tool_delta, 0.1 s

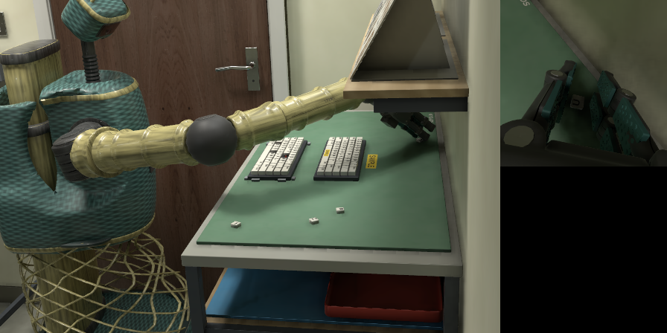R 435 557 1821, 68 64 36, 47 0 -89, 30. Base. Camera 600, -2 33 94, 100 7 0

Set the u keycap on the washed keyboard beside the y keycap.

R500500501500500500481 B500500500
